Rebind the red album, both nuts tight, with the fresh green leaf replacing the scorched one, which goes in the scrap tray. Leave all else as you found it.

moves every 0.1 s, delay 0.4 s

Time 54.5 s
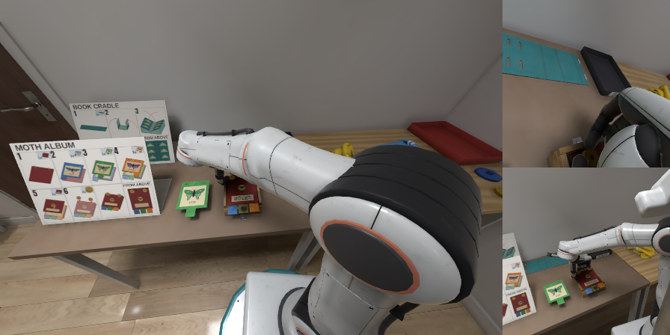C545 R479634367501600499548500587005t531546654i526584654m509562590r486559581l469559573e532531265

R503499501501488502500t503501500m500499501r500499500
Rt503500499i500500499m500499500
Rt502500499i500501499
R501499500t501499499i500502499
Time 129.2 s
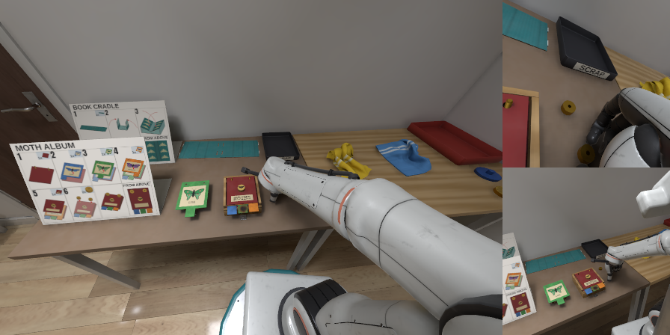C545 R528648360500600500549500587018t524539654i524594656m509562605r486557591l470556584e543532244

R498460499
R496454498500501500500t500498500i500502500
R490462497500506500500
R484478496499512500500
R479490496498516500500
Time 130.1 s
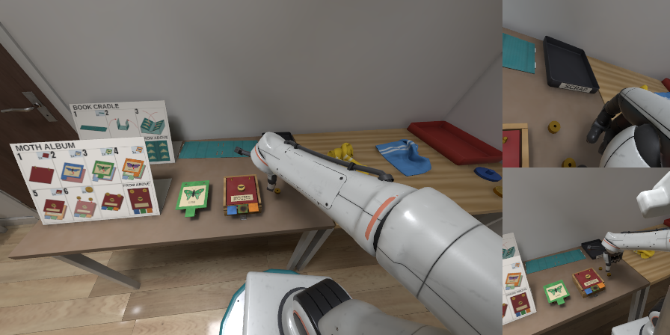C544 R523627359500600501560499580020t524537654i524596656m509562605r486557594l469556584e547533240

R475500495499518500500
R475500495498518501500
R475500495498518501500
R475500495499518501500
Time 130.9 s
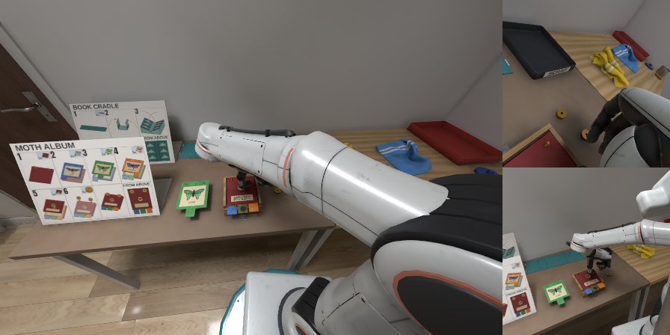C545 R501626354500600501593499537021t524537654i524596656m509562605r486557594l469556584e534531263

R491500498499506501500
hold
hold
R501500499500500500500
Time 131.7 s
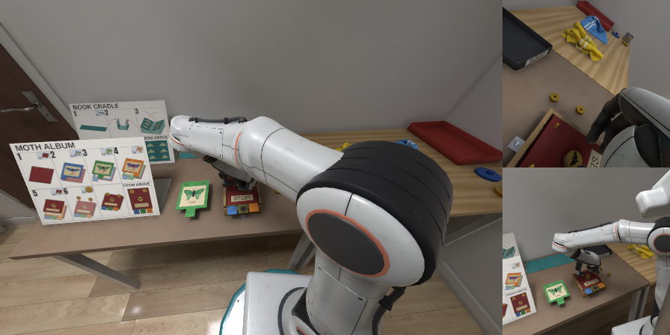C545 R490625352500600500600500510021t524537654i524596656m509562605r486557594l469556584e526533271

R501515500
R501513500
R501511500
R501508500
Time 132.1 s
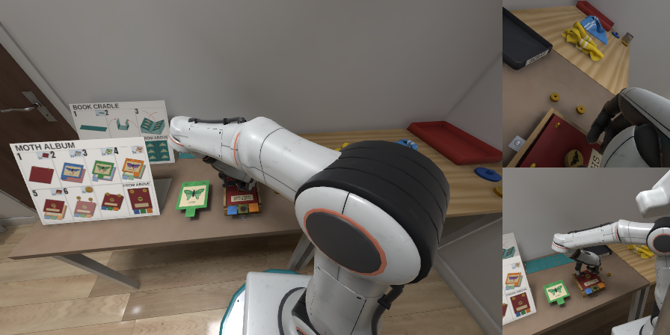C545 R490628352500600500600500510021t524537654i524596656m509562605r486557594l469556584e525533272

R501504499
R501501499
hold
Rt500504501i500498501
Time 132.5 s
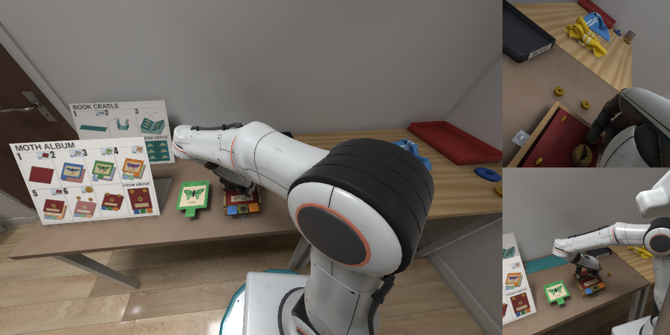C545 R490634352501600500600499510021t524537654i524596656m509562605r486557594l469556584e523534274

Rt500506501i500493501
Ri501490501
Rt500500499i501495501
Rt500497499i501495500
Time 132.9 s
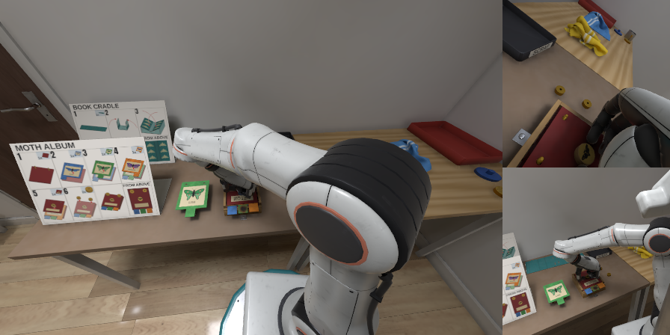C545 R490634352501600500600499510020t524538654i524596656m509562605r486557594l469556584e523534274

Rt500501499i500498499m500500499r500500499
Rt501506498i501494497m500500496r500500496l501501496
Rt501510497i501492496m500500495
Rm500500495r500500496l501501496
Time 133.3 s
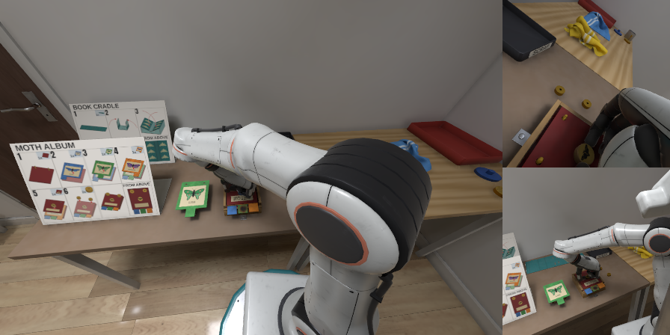C545 R490634352501600500600499510014t524540654i525588656m509562605r486557594l469556584e523534274

Rt500507498i501493498m500500495r500500496l501501497
Rt500503499i500496499m500500496r500500496l501501497
Rm500500496r500501496l500501497
Rt501505499i501495499m500500496r499501496l500500497
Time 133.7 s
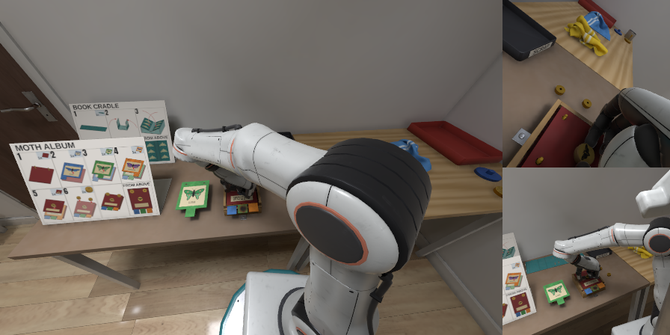C545 R490634352500600500600499510011t524542654i525587655m509562600r486557589l470557580e523534274

Rt500504499i500496499m500500496r499501496l500501497
R501500499500500501500t501505499i501495499m500500496r499501496l500501497
R502499499t500506498i501494498m500501497l500501497
R502498499t500508498i501493498m500501497r500502498
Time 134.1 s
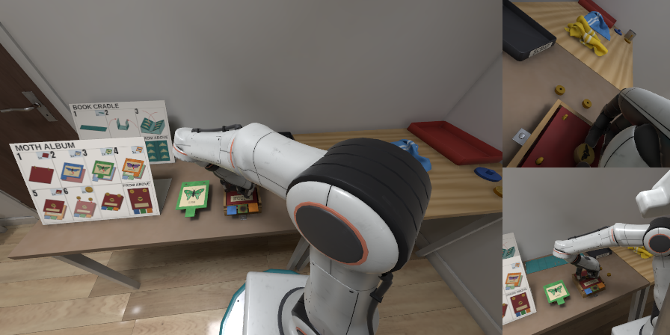C545 R490634352500600500600500510012t524541654i525587656m509562595r486558584l470558576e524534274

R501496500501500500500t501507498i501494498m500502498
R500493500t501504499i501496499r500502499
R501491499
R501489499
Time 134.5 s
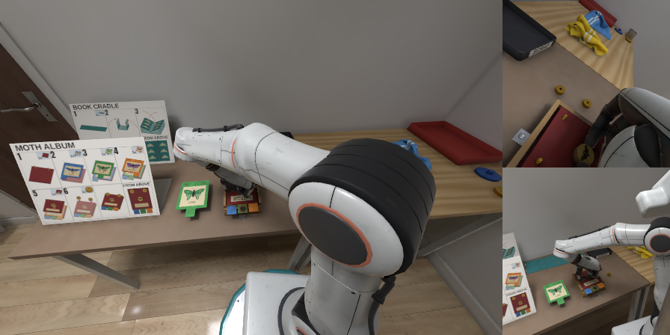C545 R490634352500600500600500510012t524541654i525586656m509563590r486559580l469559573e524534273

R501489500
R501492500
hold
hold
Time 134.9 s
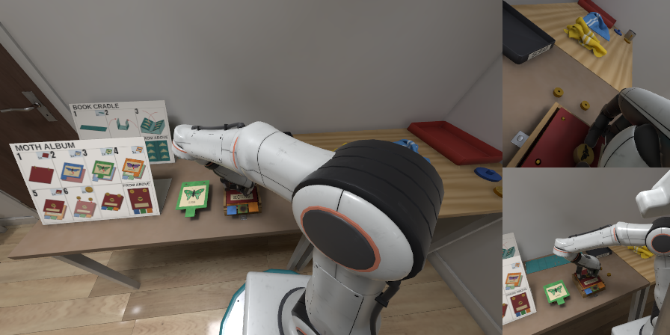C545 R490631352500600501600500510013t524541655i525587657m509564589r486560580l469559572e525533272

hold
R513499503
R526498508
R539498513500500500500
R546498515500500499500t500505498i500495497
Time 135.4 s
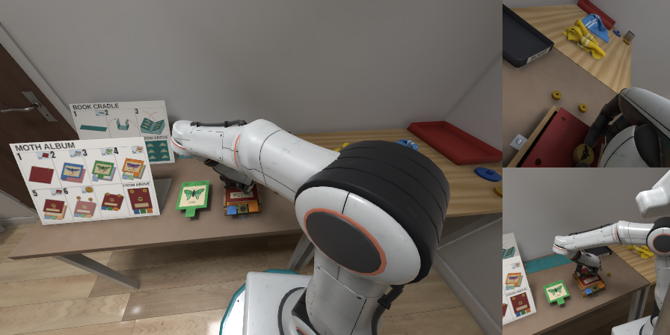C545 R490629352500600501600500510013t524541655i525587657m509564589r486560580l469559572e525533272

R550497516t500506498i501494497
R551497516t500507497i501493496
R551497516500501498500t501509497i502492496
R551497516i502491496
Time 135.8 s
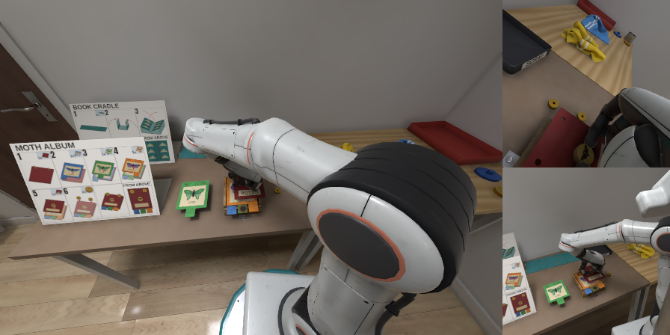C545 R502628357500600501600500510013t524541655i525587657m509564589r486560580l469559572e530532269

R551498516501500497500t501510496
R552498516t501511496i501490496
R551501516
R547507516
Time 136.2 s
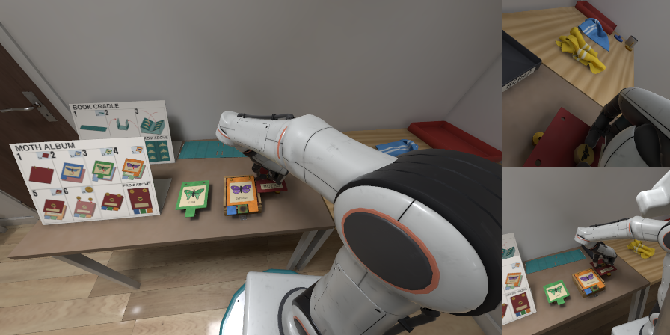C545 R524627364500600500600500510012t524542654i525586656m509564589r486560580l469559572e535531267

R533523511501500497500
R517537505
R507538502
R502530500
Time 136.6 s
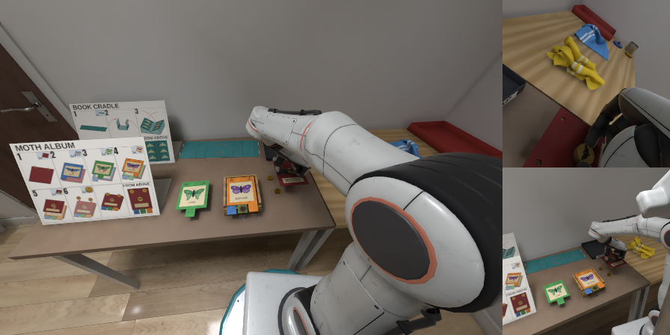C545 R546628371501600500600499510012t524542654i525586656m509564589r486560580l469559572e537531268

R500520499
R499512499t501508498i501492497
R500506499t500503499i500497499
Rt500499500i500501500
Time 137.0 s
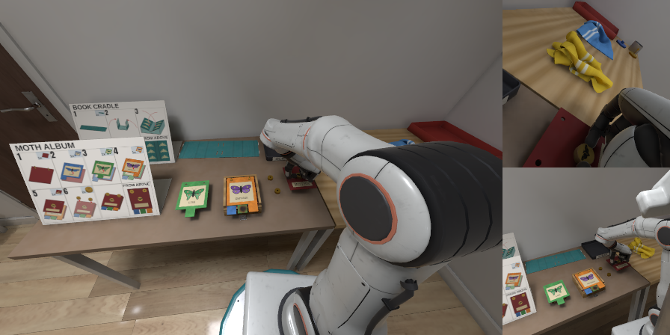C545 R553642373503600500599497510012t524542654i525586656m509564589r486560580l469559572e536533275

Rt500499500
R500499500t500498499i500502499
Rt500498499i500502499
Rt500494501i499507500m500499503r500499502l500499502
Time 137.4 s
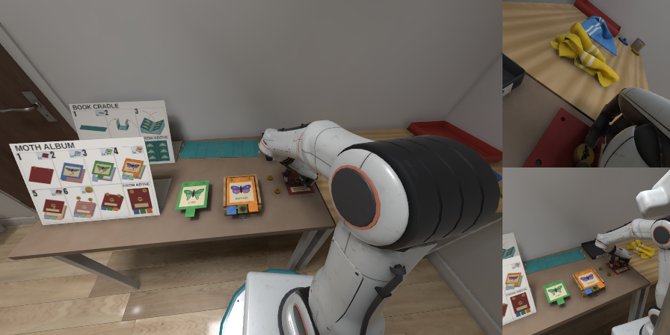C545 R553647373503600501599497510013t524542654i525587657m509564589r486560580l469559572e535533276

Rt500495500i499508500m500499508r500498506
Rt500498500m500499508r500498505l501497507
Rm500500509r500498509l501499505
Rm500499508l501499503
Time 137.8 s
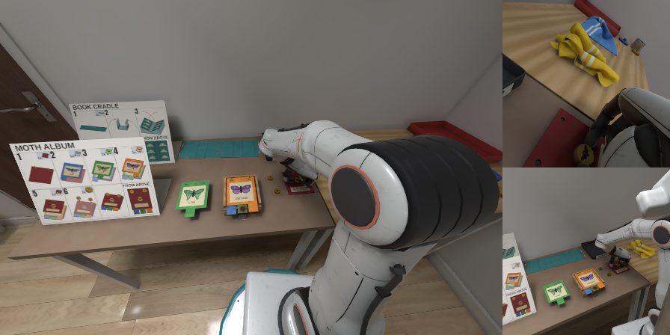C545 R553647373503600501599497510017t524539654i525590656m509564589r486560580l469559572e535533276

Rt500500501m500499507r500499506l500500502
Rl500500502
Rr500500503l500500502
Rl501500502
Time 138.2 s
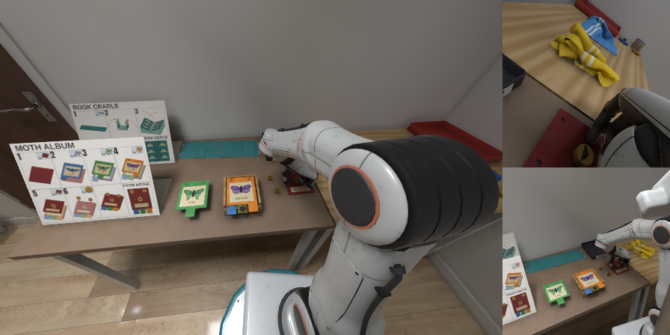C545 R553647373503600501599497510023t524536654i524597656m509563600r486557589l469557579e535533276

R501498499l501500502
R501490499l500500502
R500481499l500500502
R500468499l500499502
R500460499
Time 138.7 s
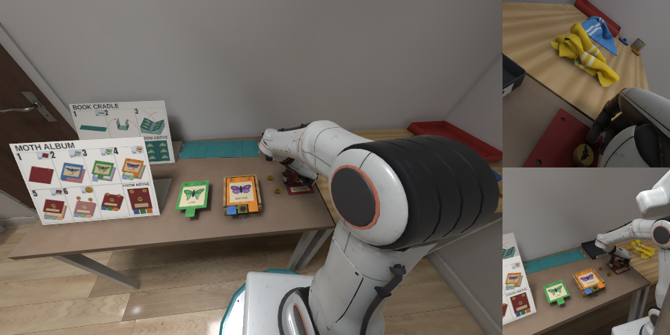C545 R553647373503600501599497510023t524535655i524597656m509562605r486557594l470556582e535533276

R501460499
R501468499
R500478500
R500486500
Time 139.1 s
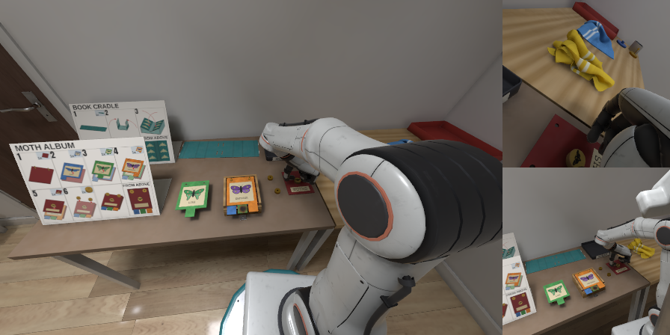C545 R553637373503600501599497510023t524535655i524597656m509562605r486557594l469556584e537532270

hold
hold
hold
R501499499
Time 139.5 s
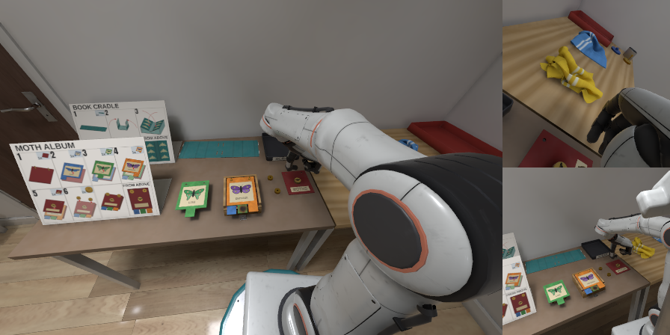C545 R552624373503600501599497510023t524535655i524597656m509562605r486557594l469555585e537531267

Ri500501501
Rt501497505i499506508
Rt500484517i497521519
Rt501467521i497538519
Rt501458514i499537511
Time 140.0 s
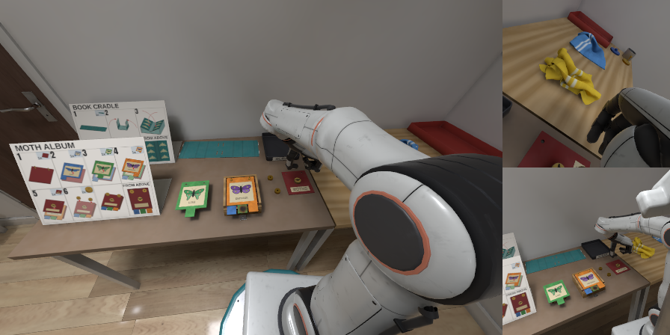C545 R553623373503600501599497510023t524535655i524597656m509562605r486557594l469555585e537531267

Rt498466504i501527501
R500499500t497482498
hold
hold
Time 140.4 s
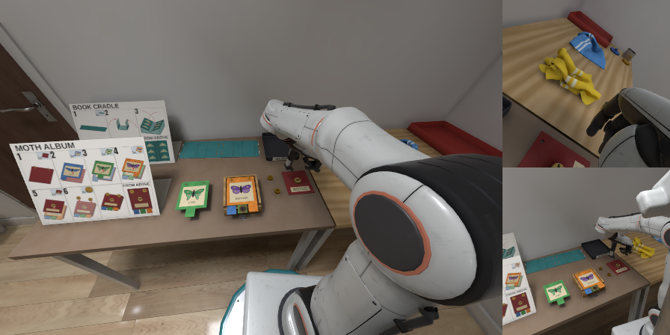C545 R553623373503600501599497510075t525503677i520637678m509562605r486557594l469555585e537531267

hold
hold
hold
hold
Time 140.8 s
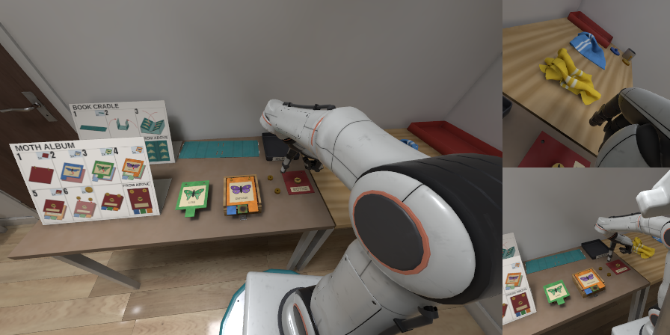C545 R553623373503600501599497510098t522485675i522647677m509562605r486557594l469555585e537531267

hold
B498500500
B490501500
B477501500
B463502500
B453503500
B445503500
B441503500
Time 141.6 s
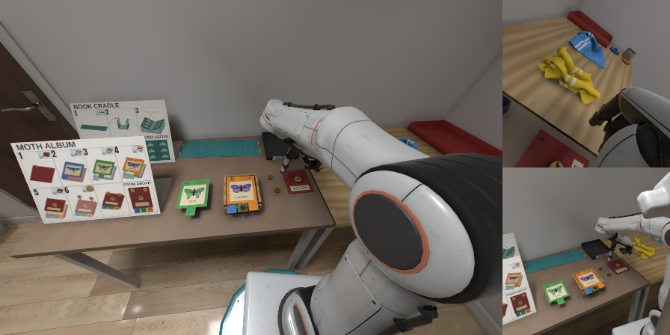C545 R553624373503600500599497510098t522485675i522647677m509562605r486557594l469555585e537531266

B439503500
B440504500
B446503500
B454503500
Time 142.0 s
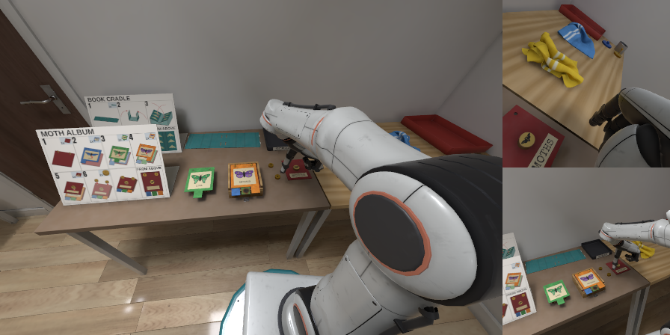C545 R553623373503600501599497510098t522485675i522647677m509562605r486557594l469555585e537531267

B465502500
B478501500
B490500500
hold
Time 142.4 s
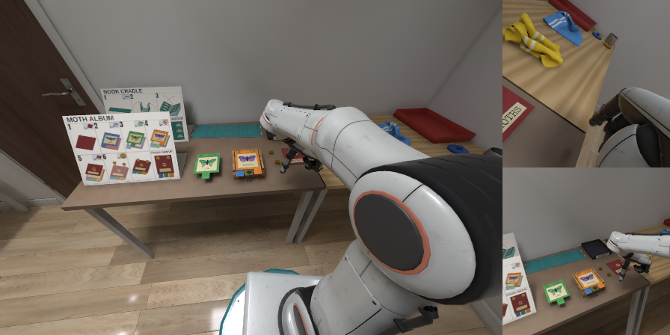C544 R553623374503600501599497510098t522485675i522647677m509562605r486557594l469555585e537531268

hold
hold
hold
hold
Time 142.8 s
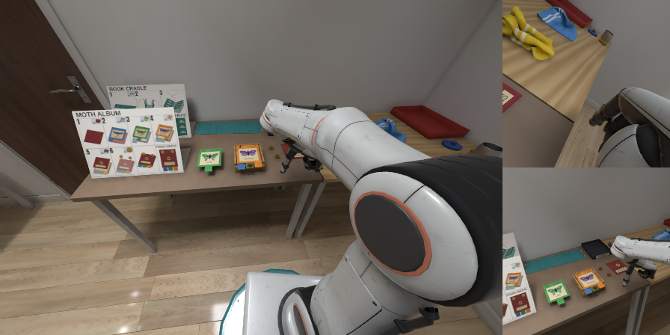C545 R553623373503600501599497510098t522485675i522647677m509562605r486557594l469555585e537531267

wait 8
R498498498501501504500t500509501i500496501
R495496497502503508500t500515501i500491501
R492494496504505511500t500516501i500488501
R489494495505506514500t500514500i500490499
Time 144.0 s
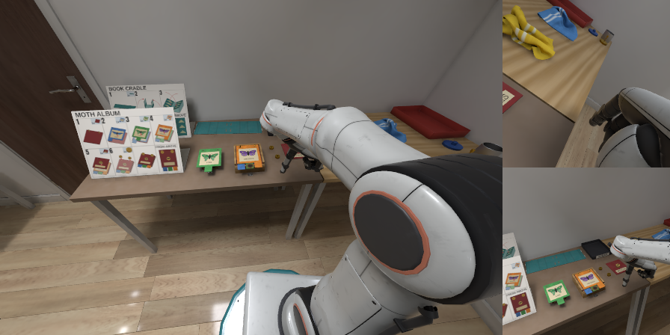C545 R553623373503600501599497510098t522485675i522647677m509562605r486557594l469555585e537531267

R488494494505507516500t500514500i500491499
R488493494505507516500t500514500i500489499
R489493494504507516500t500514500i500487500
R488494494504507517500t500511500i500486500
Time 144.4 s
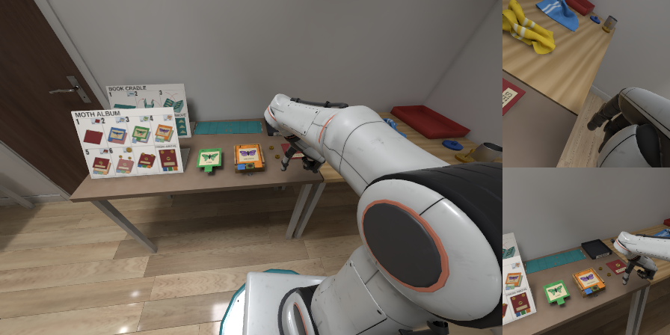C545 R548622372488599506599512503073t522503676i522633678m509562605r486557594l469555585e538531262

R488495494505506516500t500510500i500487500
R489495494505506516500t500509500i500488500
R488495494504506516500t500508500i500488500
R488496494504507516500t500508500i500489500
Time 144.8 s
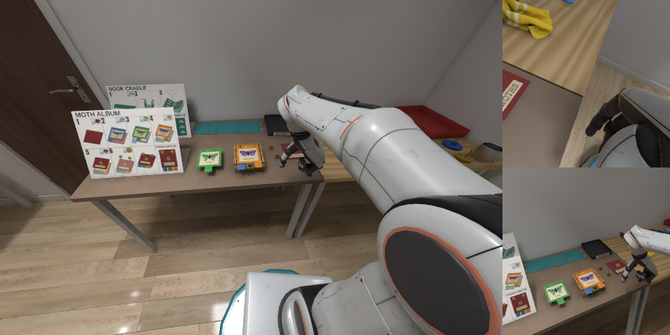C545 R541619371465592516593536494048t522520676i522617678m509562605r486557594l469555585e539531256

R488498495505507516500t500509500i500489500
R489498496505506516500t500510500i500489500
R490500496504506515500t500510500i500489500
R490502496504507515500t500510500i500490500
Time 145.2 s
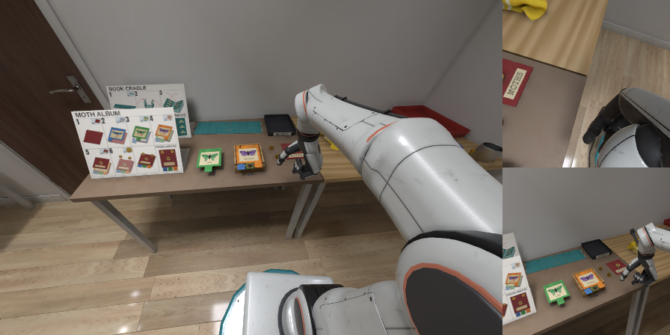C545 R534617369447580527581558488030t522530676i522602678m509562605r486557594l469555585e539531249

R489503497505507516500t500508500i500496500
R489504498505506516500t499503500i500497500
R490505499504505514500t499503500
R490506500503505511500t500502499i501495499r500500499l501500499
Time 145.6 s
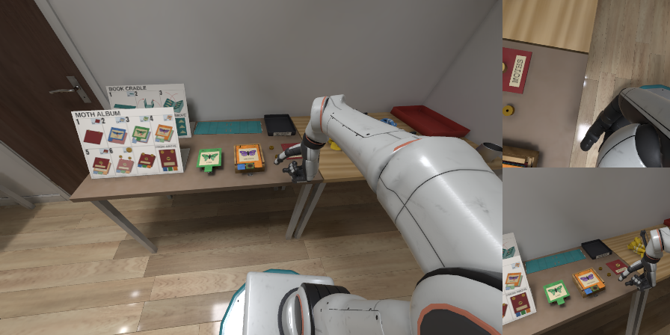C545 R528616368433564538564576486011t522542676i522588678m509562605r486557594l469555585e538532243

R489508501503505510500t500501500i500499500l501500500
R488510502503504510500t500504499i500496499
R488512503503503509500t501509498i501492498m500500496r500501496l500501497
R489513504502503508500t500500501i500502500m500500501r500500501l500500501
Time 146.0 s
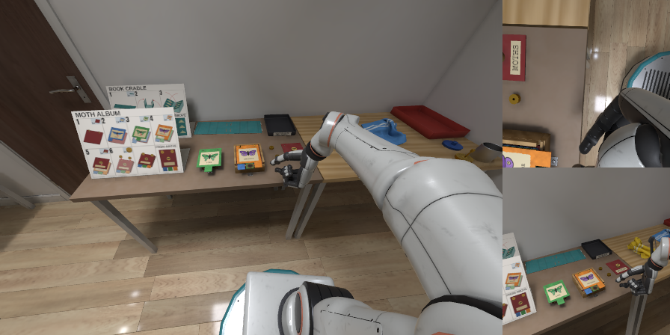C545 R523617369425546548545588486004t521547676i522585678m509562605r486557594l470555584e536532240

R490514504502503507500r500500501l500500501
R491515504502503507500i499506502
R492515505502503507500t500498500
R493515506502503507500
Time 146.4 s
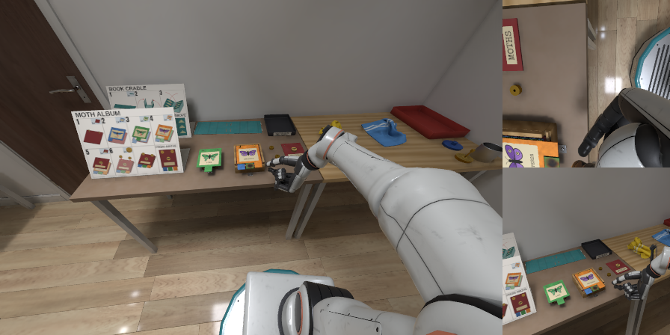C545 R517621371423533554532594488000t522553675i523579676m509562603r486557592l470556583e536532241

R493516505502503507500
R493516505502503507500
R494514504501502506500
R496510503501502504500
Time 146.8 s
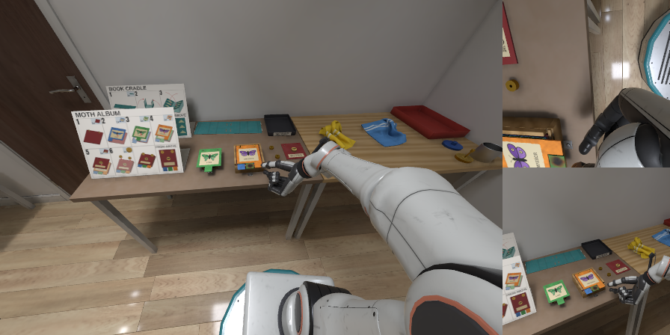C545 R514627374422523559521597490004t521548677i522585678m509562606r486557594l470556584e537531246

R498505501
R499502499
hold
hold
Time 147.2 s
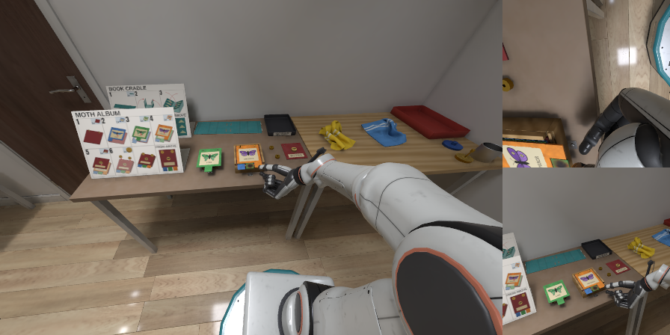C545 R511632376423514562512599492004t521548677i522585678m509562606r486557594l470556584e538531251

R500500500
hold
R500500500
R500500500
hold
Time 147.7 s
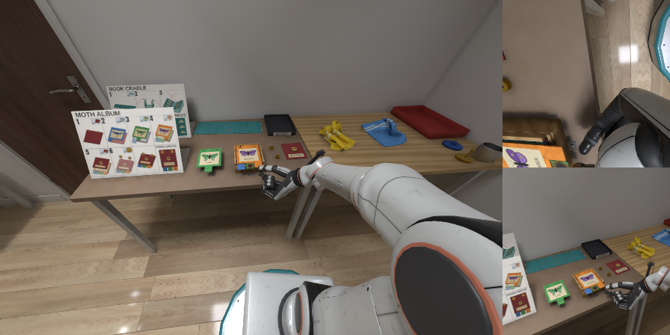C545 R511632376423514563512599492004t521548677i522585678m509562606r486557594l470556584e538531252

hold
R496503508
R493506516
R493505518
R496502516
R498500513
R499500511
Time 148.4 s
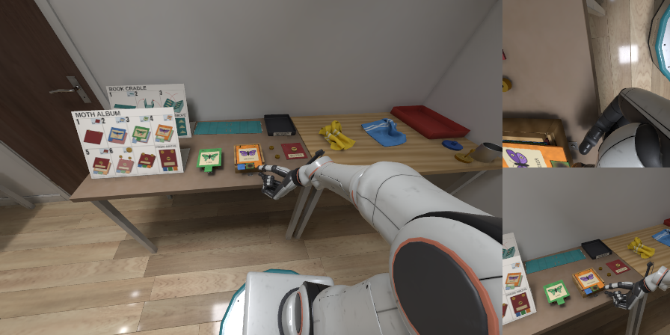C545 R509633379423514563512599492004t521548677i522585678m509562606r486557594l470556584e539531256

hold
hold
R501499499
R501499500t500505500i500494500
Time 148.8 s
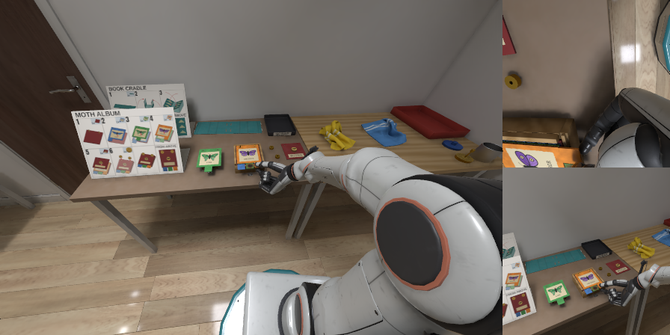C545 R507635386423515562512599491004t521548677i522585678m509562606r486557594l470556584e540531263

hold
Rt500505500i501493500
Rt500504500i501493500
Rt500504500
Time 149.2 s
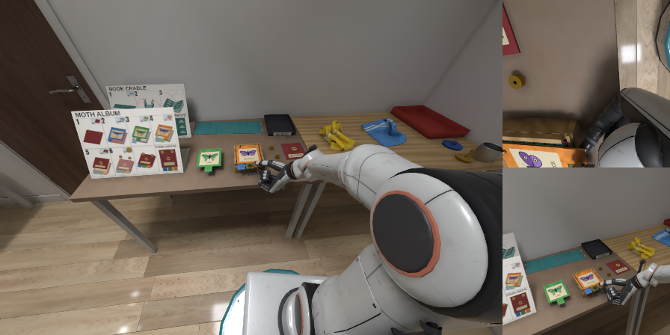C545 R507635387423515563512599491004t521548677i522585678m509562606r486557594l470556584e540531263

Rt500504500
Rt500502499i501494498
Rt501507497i502490496m500500497r500500498l500500498
Rt501512496i502485495m500499495r500500496l501500496
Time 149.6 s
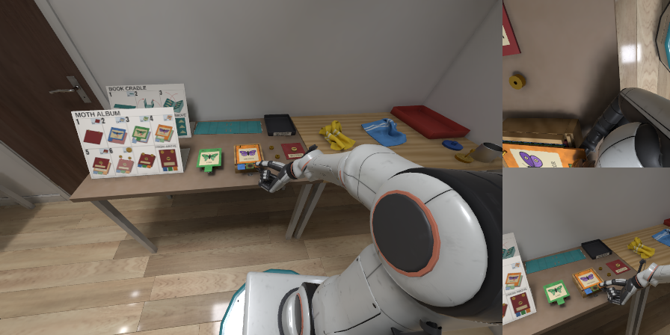C545 R508635387423515563512599491000t521554677i523577679m509562606r486557594l470556584e540531263

Rt501515495i502485495r500500496l501501496
Rm500500495r500500496l501501496
Rm500500495r500500496l501501496
Rr500500496
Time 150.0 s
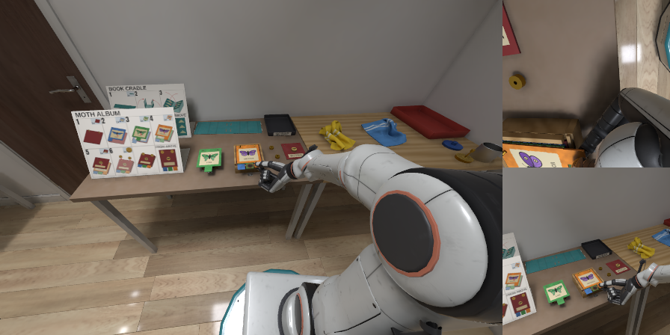C545 R508635387423515563512599491000t522555676i524574678m509562604r486557593l470556583e540531263

R501499499m500500496r499501496l500501497
Rm500500496r499501496l500501497
hold
Rm500500496r500501497l500501497
